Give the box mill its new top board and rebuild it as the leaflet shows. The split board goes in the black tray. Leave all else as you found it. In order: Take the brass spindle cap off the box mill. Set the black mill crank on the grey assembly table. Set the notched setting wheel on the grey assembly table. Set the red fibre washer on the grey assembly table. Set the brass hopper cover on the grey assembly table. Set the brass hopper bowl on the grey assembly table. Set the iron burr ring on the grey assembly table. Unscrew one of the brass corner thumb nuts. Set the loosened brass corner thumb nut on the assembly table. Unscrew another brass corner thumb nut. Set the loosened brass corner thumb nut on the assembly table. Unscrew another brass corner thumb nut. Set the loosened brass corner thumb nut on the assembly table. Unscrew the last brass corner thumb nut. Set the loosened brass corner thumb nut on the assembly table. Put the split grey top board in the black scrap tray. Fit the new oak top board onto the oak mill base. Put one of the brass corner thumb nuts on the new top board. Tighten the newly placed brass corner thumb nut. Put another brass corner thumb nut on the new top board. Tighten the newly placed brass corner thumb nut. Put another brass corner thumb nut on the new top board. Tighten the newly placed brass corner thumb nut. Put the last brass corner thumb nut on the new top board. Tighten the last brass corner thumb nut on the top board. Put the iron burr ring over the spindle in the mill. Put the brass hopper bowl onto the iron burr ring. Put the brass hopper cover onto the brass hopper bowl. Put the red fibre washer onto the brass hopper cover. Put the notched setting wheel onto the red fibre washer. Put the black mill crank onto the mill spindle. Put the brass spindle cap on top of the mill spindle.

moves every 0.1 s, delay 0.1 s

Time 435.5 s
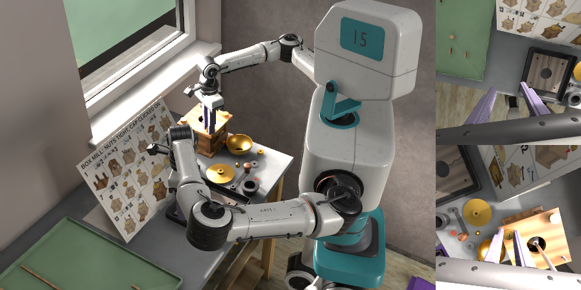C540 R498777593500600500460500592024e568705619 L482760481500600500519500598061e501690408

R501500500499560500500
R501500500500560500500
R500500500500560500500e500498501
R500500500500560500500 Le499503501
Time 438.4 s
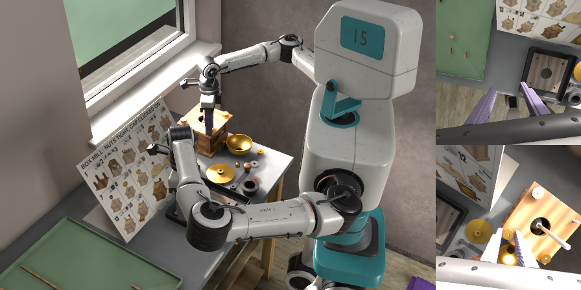C540 R498777593500600500500500600031e568706619 L482760481500600500519500598061e501690408

R500500500500440500500
R500500500500440501500
R500500500500440500500
R500500500500440500500
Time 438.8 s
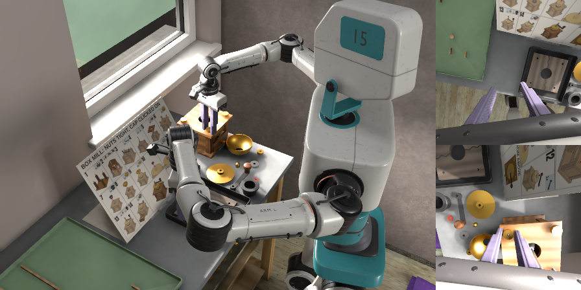C540 R498777593500600500422500562031e569706619 L482760481500600500519500598061e501690408

R499500500500440500500e500497500 Le500500501
R500500500500440500500
R500499500500440500500
R500500500500440500500
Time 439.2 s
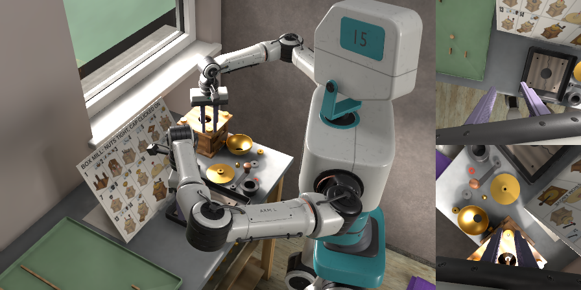C540 R498777593500600500403500477031e569705619 L482760481500600500519500598061e501690408

R500501500500440500500
R500500500500440500500
R500500500500440500500e499498500
R500500500501444500469
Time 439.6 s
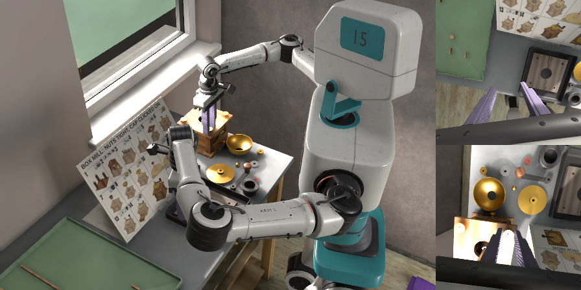C540 R498777593500600499457500410031e569706619 L482760481500600500519500598061e501690408

R500500500501465500500
R500500499500487500500
R500500500
hold
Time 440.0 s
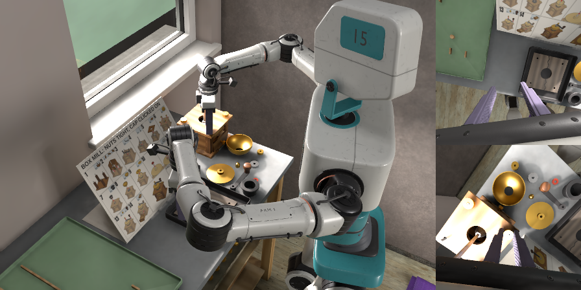C540 R498777593500600500499500400023e568705619 L482760481500600500519500598061e501690408

hold
R500500500500525500500
R500500500500550500500
R500500500500560500500
R500500500500560500500e500498501
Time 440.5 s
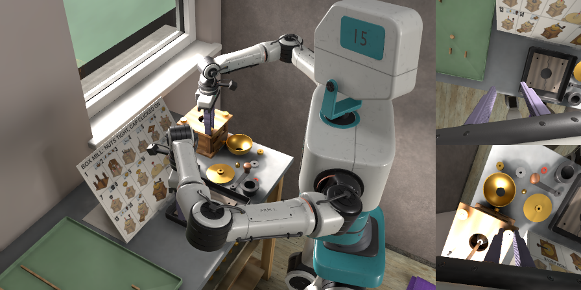C540 R498777593500600500464500407023e568706619 L482760481500600500519500598061e501690408

R500500500500560500500
R500500500500560500500
R500500500500560500500
R500500500500560500500e500498501
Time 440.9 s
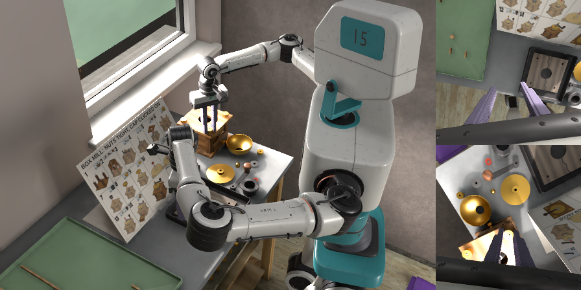C540 R498777593500600500404500471023e568706619 L482760481500600500519500598061e501690408

R500500500500560500500
R500500500500560500500
R500500500500560500500
R500500500500560500500
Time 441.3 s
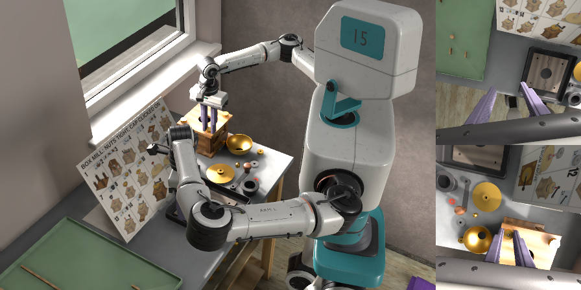C540 R498777593500600500417500556023e568705619 L482760481500600500519500598061e501690408

R500500500500560500500e500498501
R500500500500560500500
R500500500500560500500
R500500500500560500500
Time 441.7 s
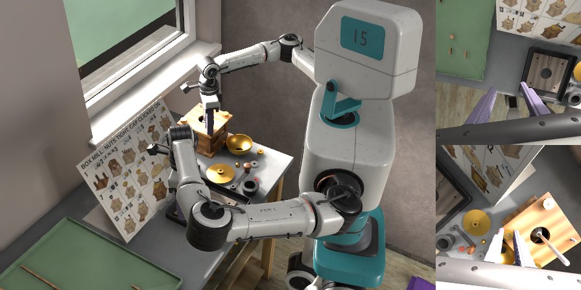C540 R498777593500600500493500600023e568705619 L482760481500600500519500598061e501690408

R500500500500560500500e500498500 Le500500501
R500500500500560500500
R500500500500560500500
R500500500500560500500
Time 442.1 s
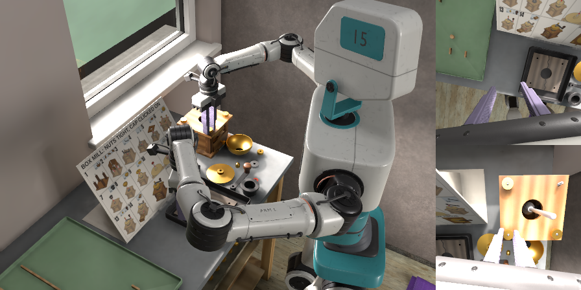C540 R498777593500600500573500568023e568705619 L482760481500600500519500598061e501690408

R500500500500561500500
R500500500500561500500e500497500 Le500500501
R500500500500560500500
R500500500500555500510
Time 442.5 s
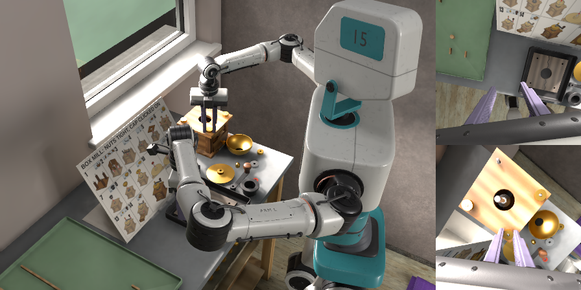C540 R498777593500600500599500484023e569705619 L482760481500600500519500598061e501690408

R500500500500535500508
R500500500500513500500
hold
hold
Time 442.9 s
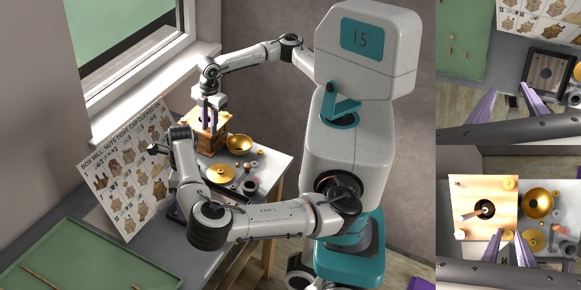C540 R498777593500600500577500436031e568705619 L482760481500600500519500598061e501690408

hold
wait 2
R500500500500475500500
R500500500500450500500
R500500500500441500500
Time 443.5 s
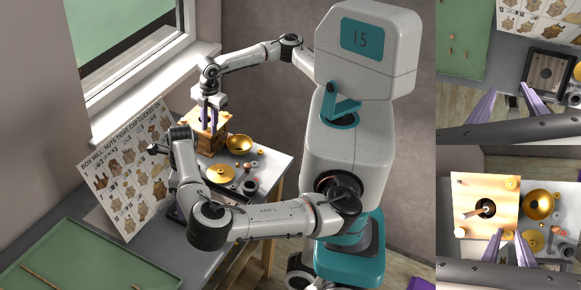C540 R498777593500600500585500448031e568705619 L482760481500600500519500598061e501690408

R500500500500441500500e500498500
R500500500500440500500 Le500502499
R500500500500440500500
R500500500500440500500e500500499
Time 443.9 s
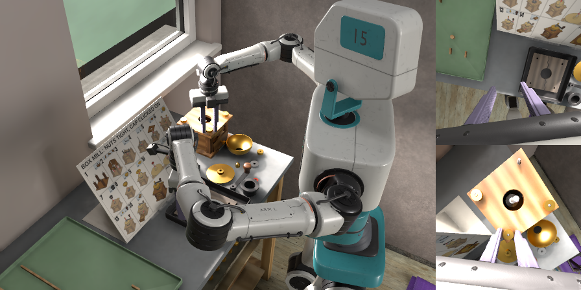C540 R498777593500600500594500533031e568705619 L482760481500600500519500598061e501690408

R500499500500440500500
R500500500500440500500
R500500500500440500500
R500500500500440501500e501498501
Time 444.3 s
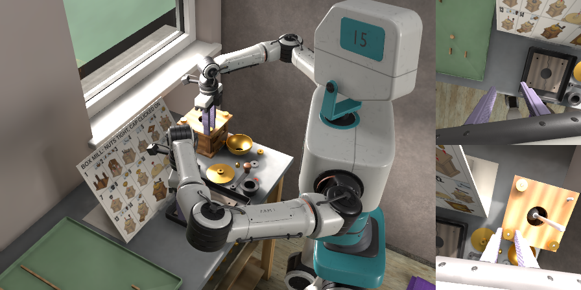C540 R498777593500600500533500594031e568706619 L482760481500600500519500598061e501690408

R500500500500440501500
R500500500500440500500
R500500500500440500500
R500499500500440500500
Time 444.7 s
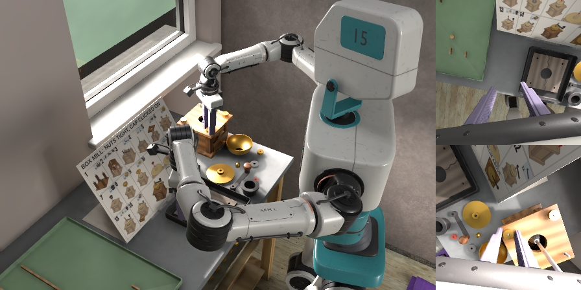C540 R498777593500600500456500590031e569705619 L482760481500600500519500598061e501690408

R500500500500440500500
R500500500500440500500e499497500 Le501500500
R500500500500440500500
R500499500500440500500
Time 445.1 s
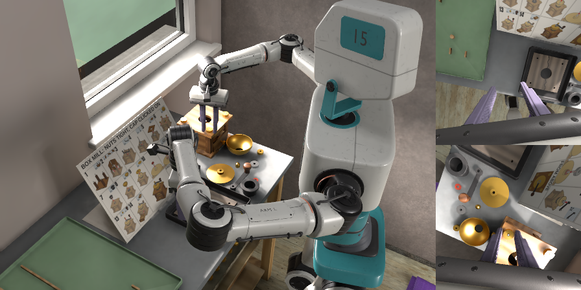C540 R498777593500600500402500522031e569705619 L482760481500600500519500598061e501690408

R500499500500440500500
R500500500500440500500
R500500500501444500469
R500500500501465500500
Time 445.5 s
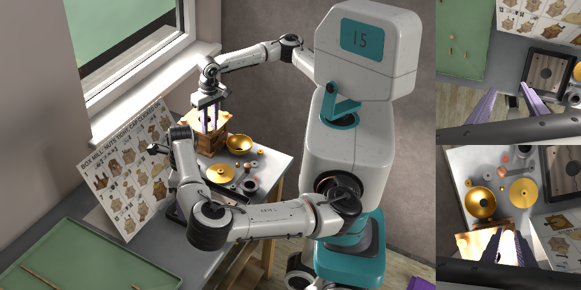C540 R498777593500600499430500429031e569706619 L482760481500600500519500598061e501690408

R500500500500487500500
R500500500
R500500500500505500500e500497499
R500501500500526500500e500496500
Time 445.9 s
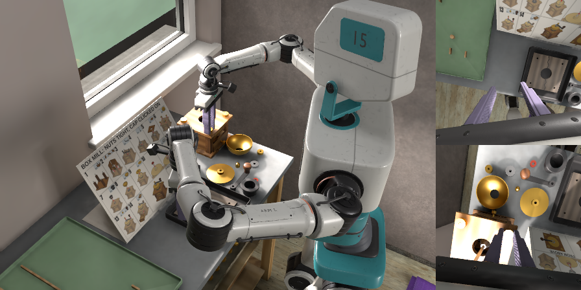C540 R498777593500600500456500410023e569706619 L482760481500600500519500598061e501690408

R500501500500548500500
R500502500500558500500
R500502500500559500500
R500503500500560500500
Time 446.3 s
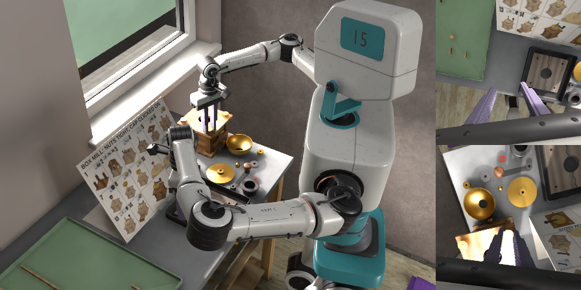C540 R498777593500600500413500451023e568705619 L482760481500600500519500598061e501690408

R500503500500560500500
R500504500500560500500e500499501
R500504500500560500500e501499500
R500505500500560500500e501501501
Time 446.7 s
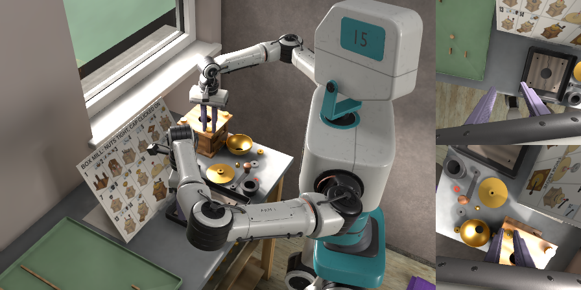C540 R498777593500600500407500537023e568705619 L482760481500600500519500598061e501690408

R500505500500560501500e501502500
R500506500500560501500e501501500
R500506500500560500500e501501500
R500506500500560500500e500501500
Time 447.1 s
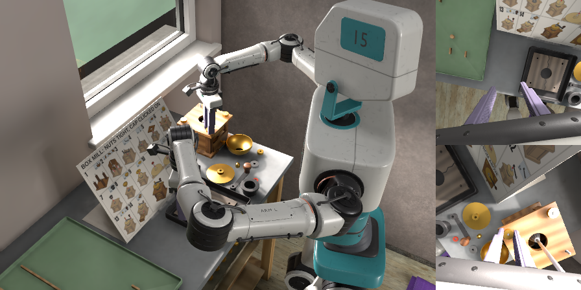C540 R498777593500600500471500596023e568705619 L482760481500600500519500598061e501690408

R500506500500560500500e500502500
R500506500500560500500e501501500
R500506500499560500500e500501500
R500506500499560500500
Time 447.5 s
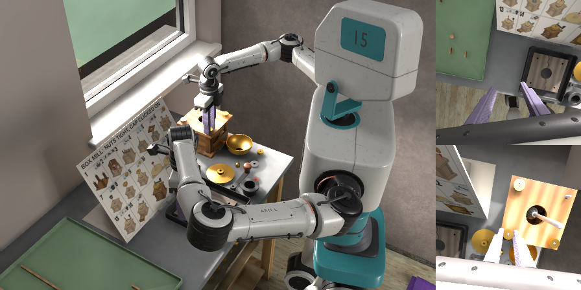C540 R498777593500600501557500582023e568705619 L482760481500600500519500598061e501690408

R500506500500560500500
R500507500500560500500
R500507500499561500500
R500507500499561500500
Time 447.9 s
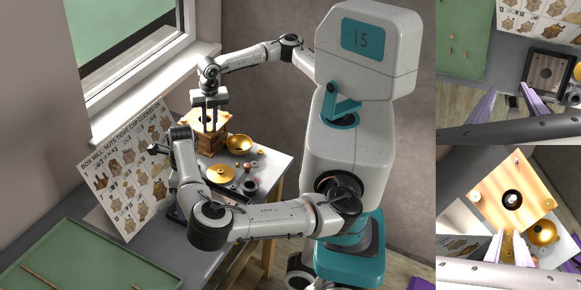C540 R498777593500600501600500508023e568705619 L482760481500600500519500598061e501690408

R500507500499557499500e499500500
R500506500500536499500
R500505501500515500500
R501505501
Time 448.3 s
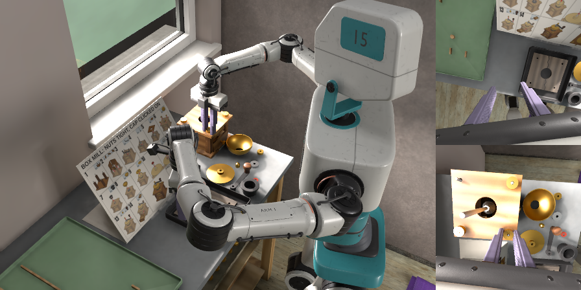C540 R498778593500600500579500439024e568705619 L482759481500600500519500598061e501690408

hold
hold
R501503501
R501501501500501499514
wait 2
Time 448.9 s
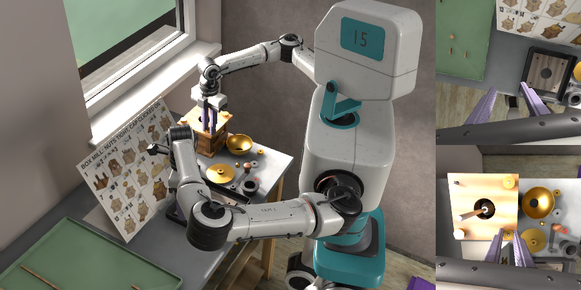C540 R498778593500600500577500436024e568705619 L482760481500600500519500598061e501690408

hold
hold
hold
hold
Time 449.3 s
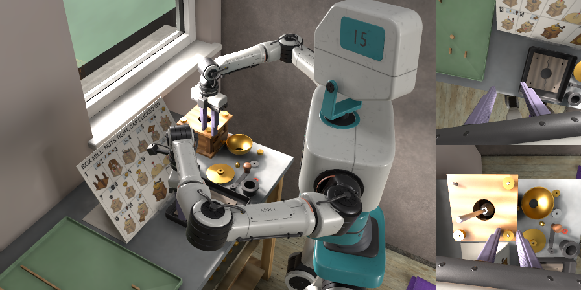C540 R498778593500600500577500436038e568706619 L482760481500600500519500598061e501690408

hold
R501484500500487500500
R503468501500473500500
R509461504500462500500
R518467508500455500500
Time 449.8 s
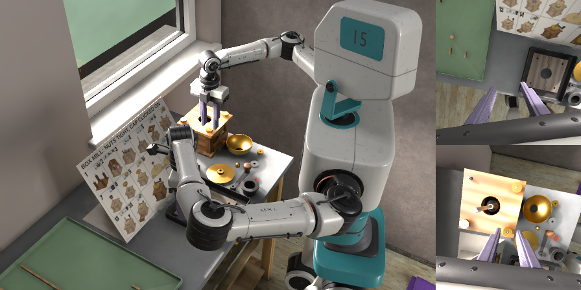C540 R499769593500600500591500458038e569703619 L482760481500600500519500598061e501690408

R529485513500453500500
R537505516500454500500
R541520515500458500500
R541526511500462500500
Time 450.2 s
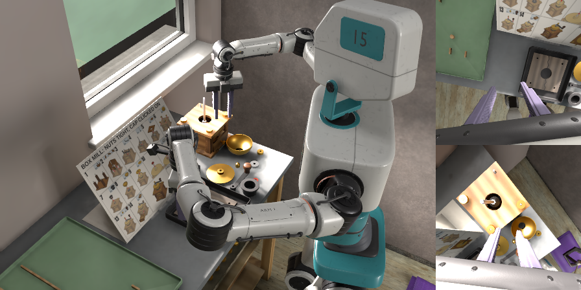C540 R513765599500600500597500525038e581702624 L482760481500600500519500598061e501690408

R542529504500463499500
R542529498500463499500
R542529492500464500500
R540529489500464500500
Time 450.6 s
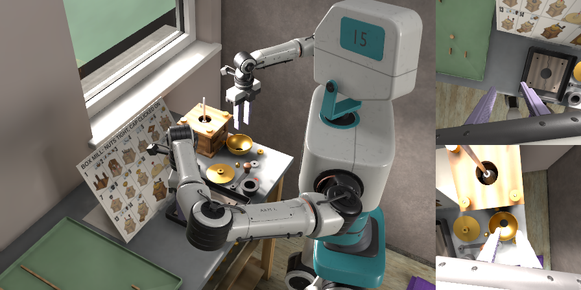C540 R531778600500600500569500573038e599706627 L482760481500600500519500598061e501690408

R536533488500463499500
R531535489500464499500
R520532492500470500500
R510526496500478500500
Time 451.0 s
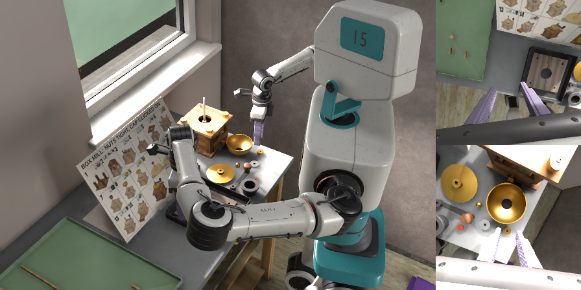C540 R546792595500600500522500598038e611708626 L482760481500600500519500598061e501690408

R504515499500489500500
R501505500500497500500
hold
hold
R499506500
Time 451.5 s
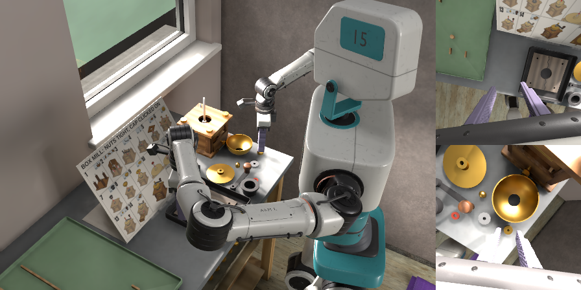C540 R547798594500600500507500600038e612709626 L482760481500600500519500598061e501690408

R499512500
R500513500
R500511500
R500510500
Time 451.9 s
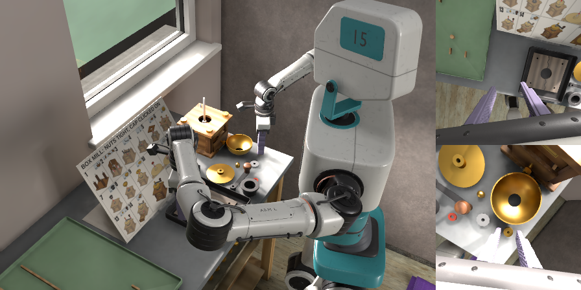C540 R547801594500600500507500600038e610709626 L482760481500600500519500598061e501690408

R500509500
hold
R500501500
hold
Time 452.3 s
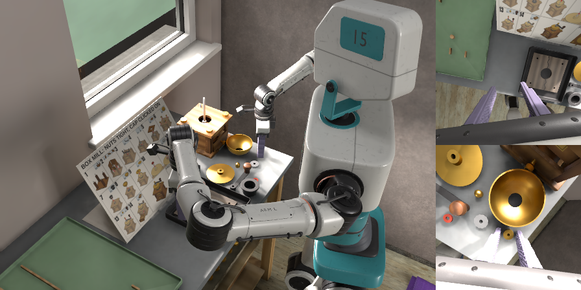C540 R547805594500600500507500600038e609710626 L482760481500600500519500598061e501690408

R500500500499500500462
hold
R500500500500500500500
hold
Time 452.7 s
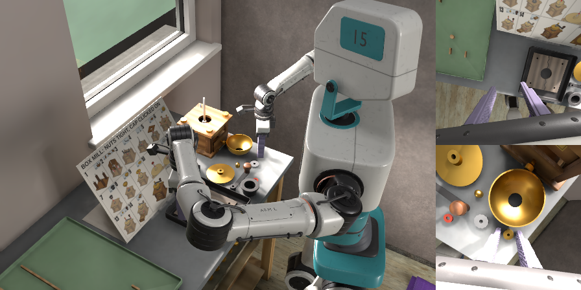C540 R547805594500600500507500600032e609710626 L482760481500600500519500598061e501690408

R500500500
hold
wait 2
R502483499500488500500
R504465499500474500500
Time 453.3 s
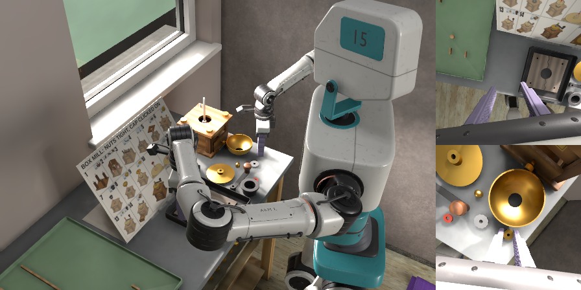C540 R547804594500600500505500600023e609710626 L482760481500600500519500598061e501690408

R503453500500464500500
R499450503500457500500
R489453509500452499500
R478458516500449499500
